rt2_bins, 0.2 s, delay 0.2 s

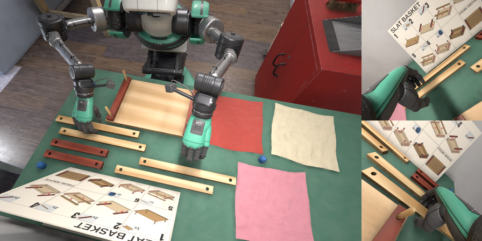R 693 -175 820, 0 0 -100, 100 -5 0, 36, tips 15 21 124, 21 73 125, 4 71 125, -12 73 122, -28 75 109. L 789 209 930, 0 0 -100, -98 18 0, 37, tips 15 -21 124, 21 -73 126, 4 -73 125, -13 -74 121, -28 -76 110. Base. Camera 1012 198 1511, -48 -4 -88, -10 99 1

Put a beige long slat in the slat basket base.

0 128 128 128 128 128 128 181 129 132 128 128 125 128 128 123 128 128 123 128 128 123 128 128 128 128 128 128 128 155 128 128 128 128 128 128 128 128 128 128 128 128 128 128 128 128 128 128
